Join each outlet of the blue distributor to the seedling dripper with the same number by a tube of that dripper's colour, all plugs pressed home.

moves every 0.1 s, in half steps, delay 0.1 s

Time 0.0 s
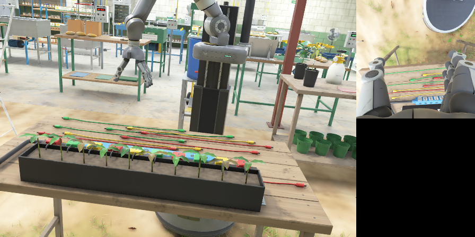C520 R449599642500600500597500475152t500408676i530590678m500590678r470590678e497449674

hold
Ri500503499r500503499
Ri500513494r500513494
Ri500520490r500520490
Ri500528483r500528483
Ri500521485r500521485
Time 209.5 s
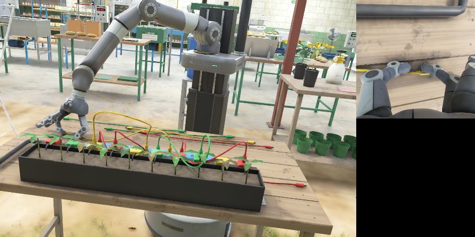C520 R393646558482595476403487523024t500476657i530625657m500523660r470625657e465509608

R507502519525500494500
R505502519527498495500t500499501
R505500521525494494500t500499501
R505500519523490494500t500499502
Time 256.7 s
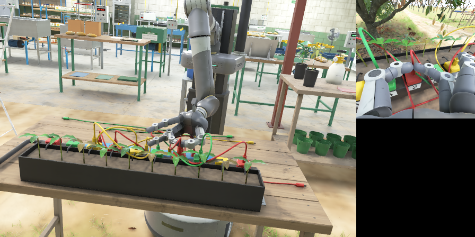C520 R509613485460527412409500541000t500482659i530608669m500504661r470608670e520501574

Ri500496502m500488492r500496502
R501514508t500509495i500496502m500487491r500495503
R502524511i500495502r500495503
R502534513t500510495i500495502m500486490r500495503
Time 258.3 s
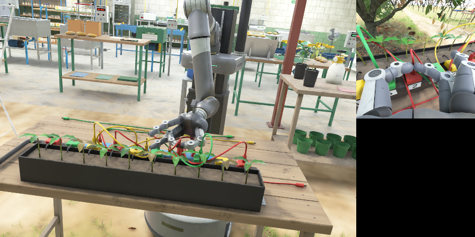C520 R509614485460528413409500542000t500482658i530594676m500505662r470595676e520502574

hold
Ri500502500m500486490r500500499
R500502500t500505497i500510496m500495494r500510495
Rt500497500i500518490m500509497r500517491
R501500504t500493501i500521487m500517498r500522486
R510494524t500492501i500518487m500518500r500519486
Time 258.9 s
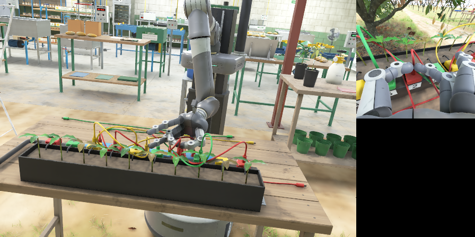C520 R509614485460528413409500542008t500481658i530610668m500512659r470610669e520502574

R517482543t500492501i500513490m500512501r500519484
R518468560503500496500t500497499i500508493m500504500r500516486
R515456565505500493500i500505496r500512489e504434527
R515454565513500486500
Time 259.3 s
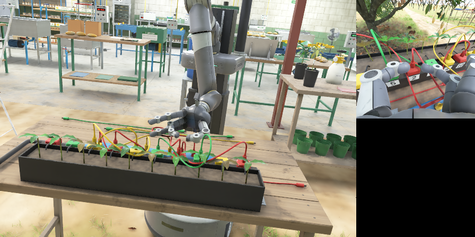C520 R513608497461531413409502541025t500475658i530624657m500523660r470630651e520492578

R518460562522500477500r500497503
R521472552527500474500r500493507
R525484543527498474500r500493507
R532494536527496472500
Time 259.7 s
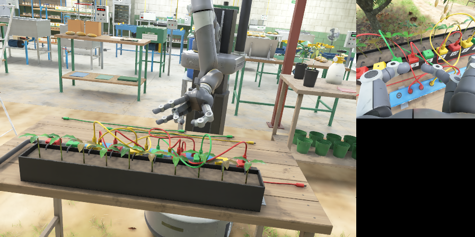C520 R518602509469552420410510542025t500475657i530625657m500523660r470627655e519473589

R537498533527496472500t500501500
R537500535527496474500
R541502535529494474500
R541504533529494472500
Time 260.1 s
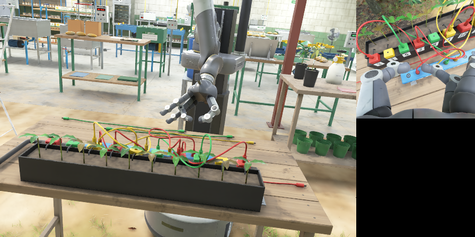C520 R527603517483571432412520543024t500475657i530625657m500523660r470625657e519463599

R543504534527494472500
R544502538527496472500
R548502541529496472500
R550502541529496472500
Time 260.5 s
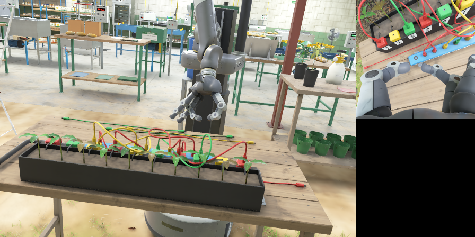C520 R537604526501585447415529545024t500475657i530625657m500523660r470625657e519457605

R554504542529496474500
R557506546529500474500
R562506553529502474500
R567504558528506476500
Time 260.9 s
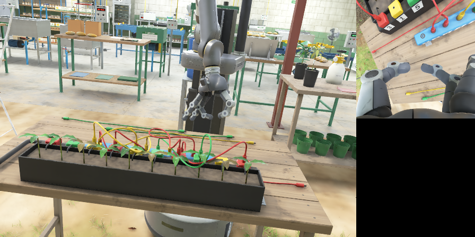C520 R550605537518592466421534551024t500475657i530625657m500523660r470625657e525455607

R571506561528512478500
R575506561527518482500
R573506561527522486500
R569506560524526490500
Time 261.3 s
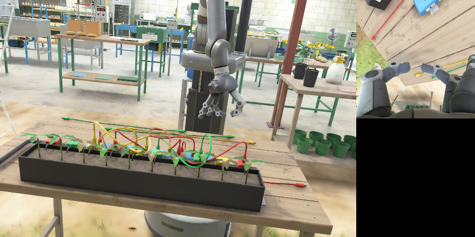C520 R566606551527594482434532568024t500475657i530625657m500523660r470625657e536453607

R565506558521530494500
R560506551519532497500
R555506548518532499500
R550510541518532501500
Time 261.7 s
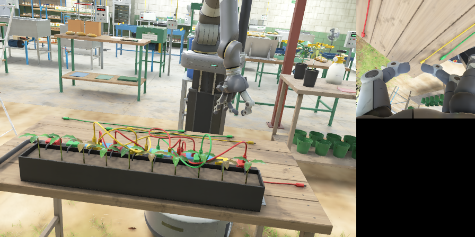C520 R579607563527596489454523586024t500475657i530625657m500523660r470625657e548451610

R542514538518532503500
R537518533516532503500
R532520528516532501500
R527526523518530501500
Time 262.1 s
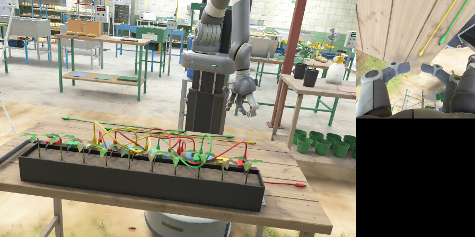C520 R588611570524597495477510597024t500475657i530625657m500523660r470625657e561453610

R523530520518532501500
R523536518516532501500
R519546518516530501500e526536466
R514566515516526501500e513550445
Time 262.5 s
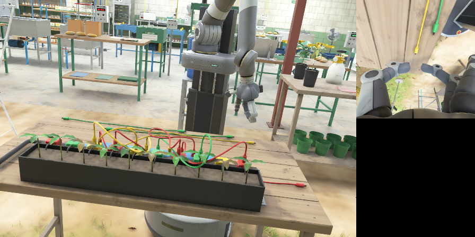C520 R593619575523597503501497600024t500475657i530625657m500523660r470625657e569459605

R511578508512522500500e501562433
R506570503506512499500e490556439
R502552502e482542452
R500528502e484524473
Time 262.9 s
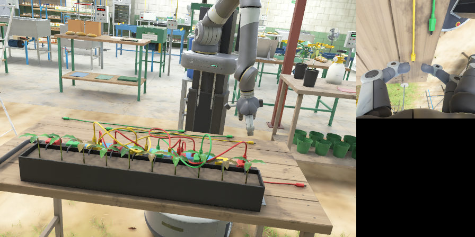C520 R594634576523597506511491599024t500475657i530625657m500523660r470625657e568471592

Re490508490
R500500500
hold
R498500500
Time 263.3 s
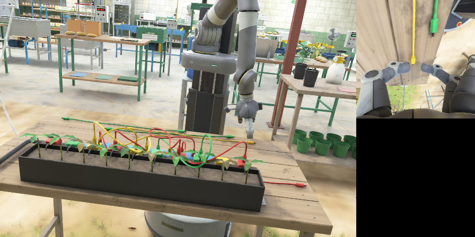C520 R594636576523597506511491599024t500475657i530625657m500523660r470625657e567472591

hold
R500502500
R500520500
R498536502
R498538502
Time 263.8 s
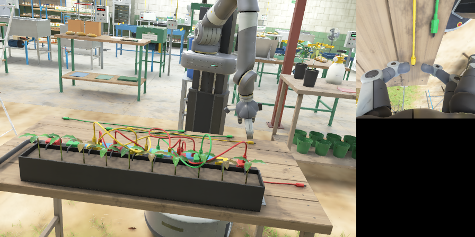C520 R594639576523597506511491599024t500475657i530625657m500523660r470625657e565476587

R498532500500498500500
R500526500
R502522500
R500514500
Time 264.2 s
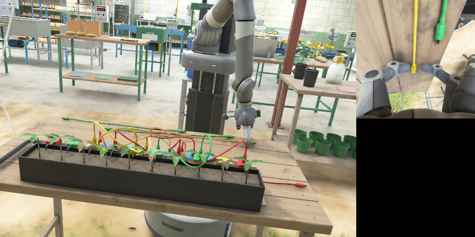C520 R594646576523597506510491599024t500475657i530625657m500523660r470625657e562482583

R498506500
Rt500499502
hold
Rt500498503
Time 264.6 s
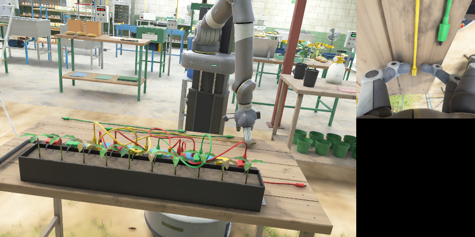C520 R594646576523597506510492599023t500477656i530625657m500523660r470625657e561482582

hold
Rt500502502m500496500
Rt500503501
Rt500503501m500496500
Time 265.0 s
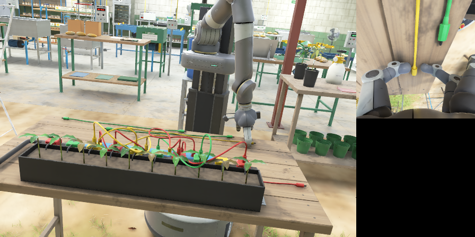C520 R594646575523597506510492599019t500478657i530625657m500520660r470625657e561482582

Rt500503501m500495500
hold
Rt500502501m500496500
Rt500502501m500495500
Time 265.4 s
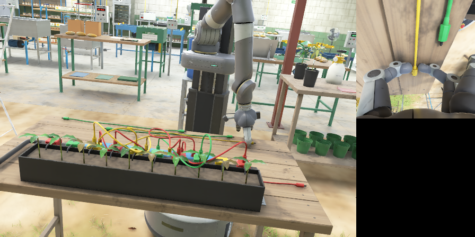C520 R594646575523597506510492599011t500481657i530625657m500515660r470625657e561482582

Rt500503501
Rt500503501m500495500
Rt500503501m500495500
Rt500499500i500499501m500497498r500499501
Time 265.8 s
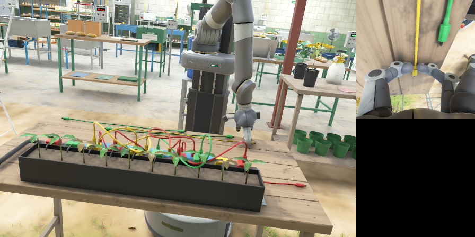C520 R594646575523597506510492599006t500483657i530625657m500512661r470625657e561482582

Rt500503498i500494505m500493495r500495504
Rt500506497i500493506m500489493r500493506
Rt500507497i500492506m500490494r500493506
Rt500507497i500492506m500489494r500492506
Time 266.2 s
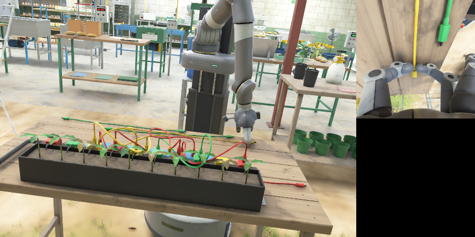C520 R594647576523597506510492599002t500484656i530618662m500508658r470619662e561482582

Ri500492506r500492506
R500494502t500507498i500492505r500492506
R502472502i500492505r500492505
R500446500t500506498i500492505m500491496r500492505
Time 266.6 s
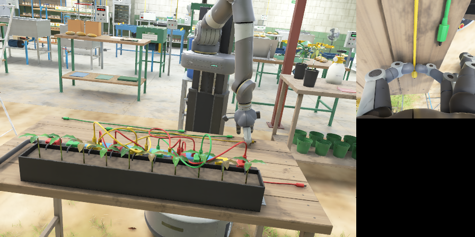C520 R594644576523597506510491599001t500484657i530608669m500508658r470609669e563480584

R496424497493492503500t500504499i500492505m500494498r500493504
R491414492488484508500i500492505r500493504
R486426489484480511500t500505498i500492504m500493497
R486446487480476513500t500506497m500491495r500496502
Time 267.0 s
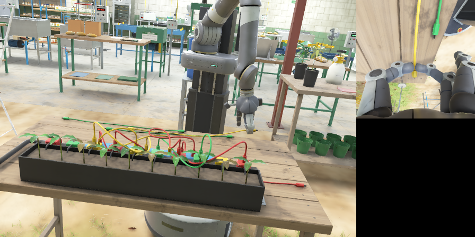C520 R592627574518598500500500600001t500484658i530599675m500509659r470601674e571464600

R481460481477474514500t500507497m500490495r500497501
R477464478477474514500t500508496i500498501m500488494
R473468477477474514500m500487493r500497501
R470472473475474514500t500509495r500497501
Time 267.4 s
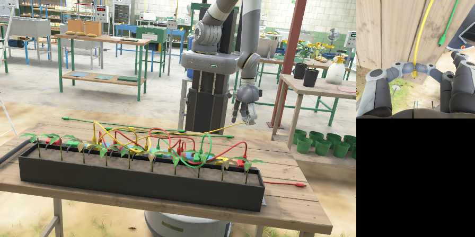C520 R587619569510599486480516597000t500485658i530595676m500508660r470597675e571457609

R465476466475476514500i500499500
R458480458477478514500
R453484453477478516500
R448488448477480518500
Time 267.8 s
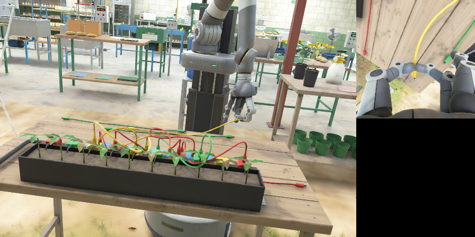C520 R578614560503595470460529587000t500485658i530594676m500508660r470595676e564454610

R443490444476482520500
R441492443476484522500
R441492443477488527500
R442492446479490529500e540520491
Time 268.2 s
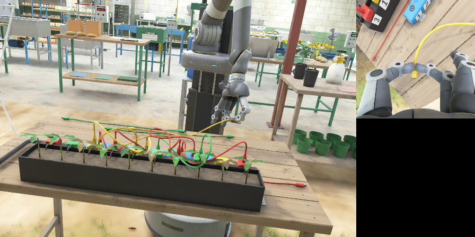C520 R565612547492588454444535576000t500485658i530594676m500508660r470595676e563456606

R448492447479492531500e550524490
R450494449480496533500e553530487
R449494453482498533500e555536485
R453494455482498533500
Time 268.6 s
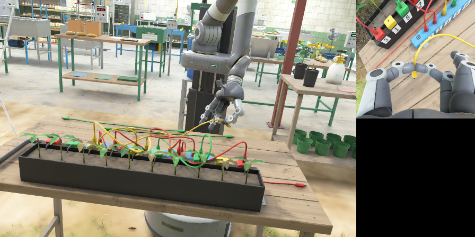C520 R553610535476577441433530568000t500485658i530594676m500508660r470595676e573462604

R457494456482498533500
R458494458482500533500
R460496461482500533500
R464498463482498535500
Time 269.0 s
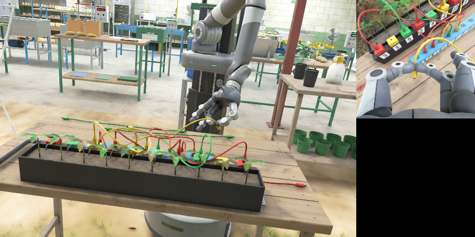C520 R544609526460561432425521563000t500485658i530594676m500508660r470595676e584472600

R467502468480498535500
R471508471480498533500
R474514473482496533500
R476524474482496533500
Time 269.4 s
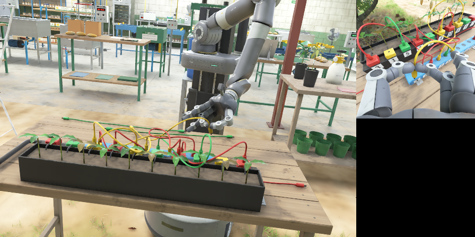C520 R537610519449540424419509559000t500485658i530594676m500508660r470595676e596489595

R480542474481496529500
R484560475483496526500
R489560482489498516500
R493550491
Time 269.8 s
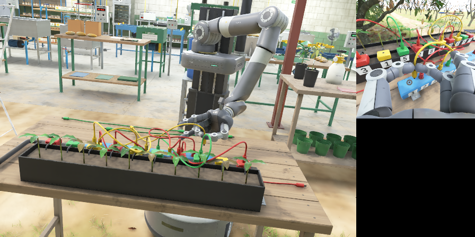C520 R533620513445521419417500556000t500485658i530594676m500508660r470595676e604514591

R498528498
R500510500t500506497m500491495r500499501
R500502500t500504498i500499500m500494497
hold
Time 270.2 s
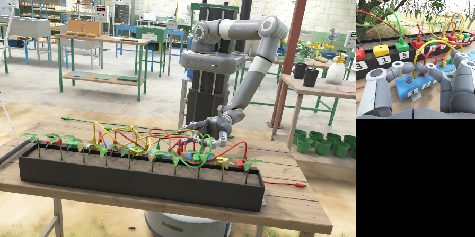C520 R533624513445521419417500556000t500485658i530594676m500508660r470595677e604519590

hold
R511502494i500501500
R522504490
R519506493
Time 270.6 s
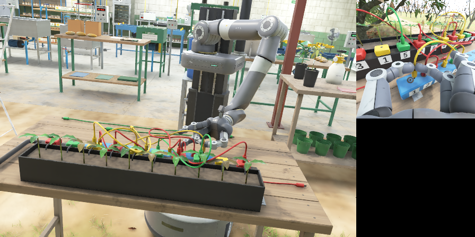C520 R535624512445521419417500556000t500485658i530594676m500508660r470594677e604519590

R511506496
R503508496
R497508495
R495510495
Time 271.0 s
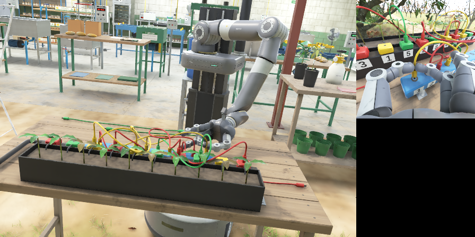C520 R536626511445521419417500556000t500485658i530594676m500508660r470594677e604520590

R495510495
R498510498
R500508500
R501508504t500505497m500492496r500500499
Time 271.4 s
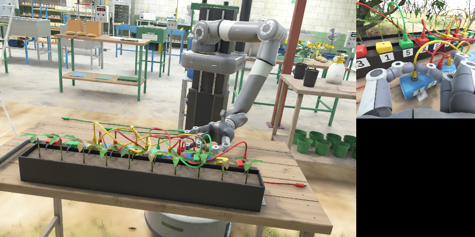C520 R536628510445521419417500556000t500485658i530594676m500508660r470594677e604522589

R503510509t500506497m500491495
R504510513t500507496m500490494
R504512513t500508496m500488494
R505510509t500509495m500487493
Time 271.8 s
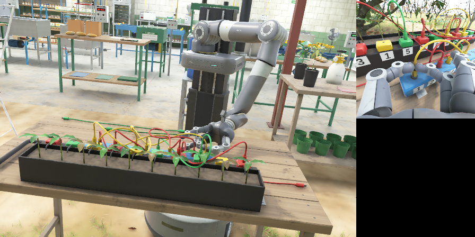C520 R536628511445520419417501556000t500485658i530594676m500508660r470594676e605523590

R503508507m500486492
Rt500510494
hold
R501510506
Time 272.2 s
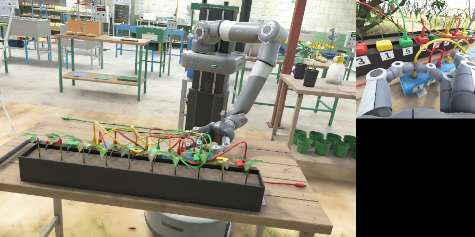C520 R537628512445520419417501556000t500484659i530594676m500508660r470594676e605523590

R503518509
R505528509
R506536511
R504538511
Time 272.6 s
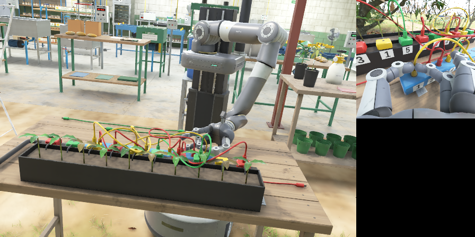C520 R536630512445519418417501556000t500484659i530594676m500508660r470594676e605526590

R506542513
R506544513
R504544511
hold
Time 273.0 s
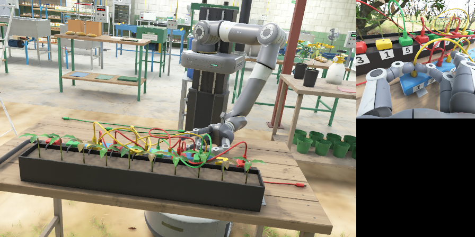C520 R536630512445518418417501556000t500484659i530594676m500508660r470594676e605526590

R503532509
R501518504
R502510502504500499500
R500502502
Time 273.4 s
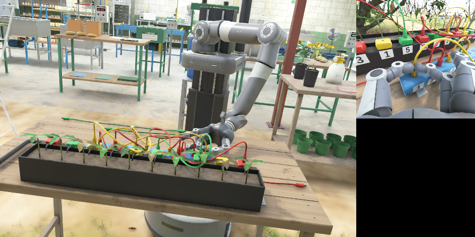C520 R536630512445520419417501556000t500484659i530594676m500508660r470594676e605524590

hold
R500502502
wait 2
Rt500509494i500502499m500489493r500503499
R500500500t500502497i500513493m500498497r500514494
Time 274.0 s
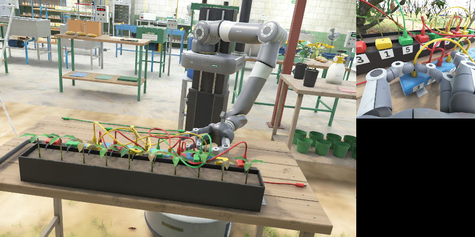C520 R536630511446521419417500556000t500484659i530595676m500507660r470595676e605524590

Rt500494499i500521488m500510500r500518490
R503500505t500491500i500523486m500515501r500521487
R513492520t500491500i500519486m500515501r500516489
R522480540t500494500m500508501r500513490
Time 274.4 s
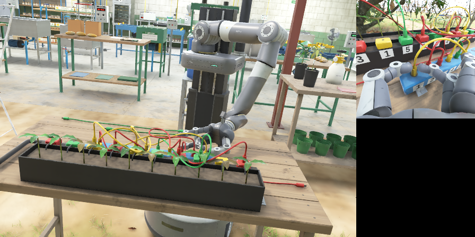C520 R537629513445521419417500556020t500477658i530621661m500520660r470618663e606523591

R525466557504500499500t500498500i500504496
R517454566509500495500i500505496
R503452565518500489500
R492456559527500482500
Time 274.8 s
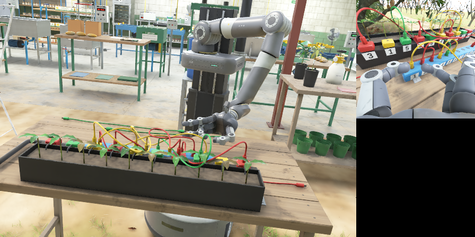C520 R541621527447529420417500555025t500475658i530624658m500523660r470625657e608507597

R479468549532502479500i500501499
R471480540532502479500
R464488530532500479500
R459492527534498479500
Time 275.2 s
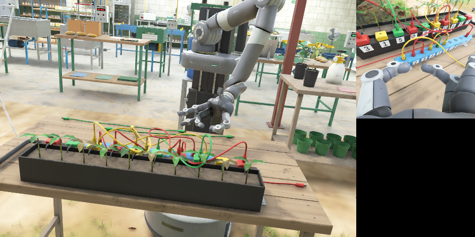C520 R536616536453554430417499556024t500475658i530625657m500523660r470625657e592483596

R455494529534498479500
R455494529534500479500
R454494531534498479500
R452494530534496479500
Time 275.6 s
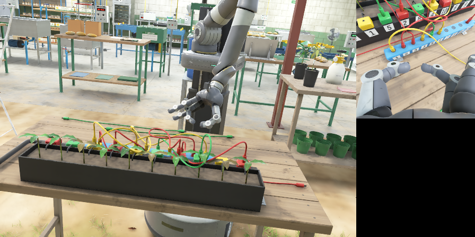C520 R527615543464576446416498554024t500475658i530625657m500523660r470625657e570467597

R448494532534496479500
R446494531534496479500
R446494533534494481500
R443494535534492481500
